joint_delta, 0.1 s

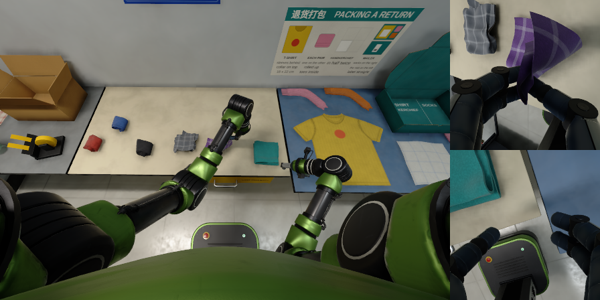R joints 33 -14 119 48 -102 78, 402 -311 890, 28 0 -96, -26 -96 -7, 55, tips 0 -36 145, 12 36 147, -12 36 147. L joints -31 26 81 8 -103 116, 550 -2 935, 7 52 -85, -10 -85 -52, 0, tips 0 6 144, 12 -6 144, -12 -6 143. Torso joints 678. Base. Head 0 62. Camera 97 -1 1665, 47 0 -88, 0 -100 0

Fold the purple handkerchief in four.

R500500500500500500499t500500500i500500500m500500500 L468508448465530511500t500494497i500508496m500508496 B500500500 E501500
